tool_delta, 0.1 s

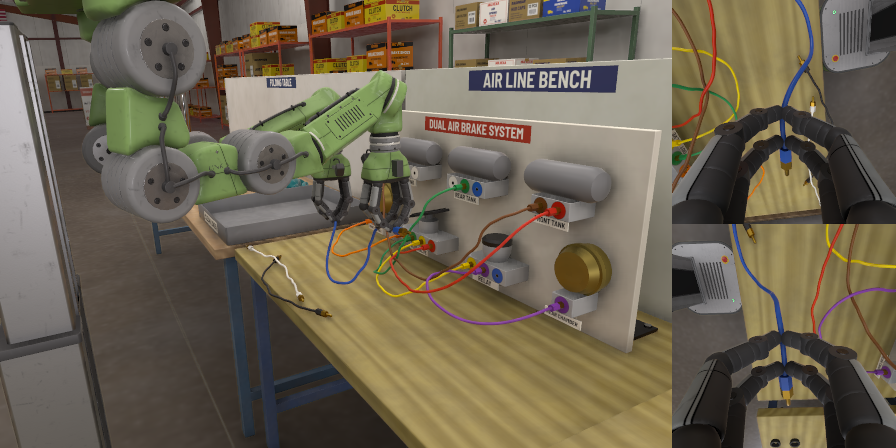R 92 297 991, 2 100 -2, 90 -1 44, 0, tips 19 -10 145, 18 5 144, -18 8 144, -18 -7 144. L -22 328 1192, 0 100 -1, -97 0 -25, 0, tips 18 4 147, 18 -8 148, -18 -7 149, -18 9 148. Base. Camera 1360, -1 28 96, 100 4 0

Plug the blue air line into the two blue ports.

R505501496500500500500t500514493i500483491m500481490r500519490 L501499499500500501500t500481489i500529483m500531482r500468482 B500500500
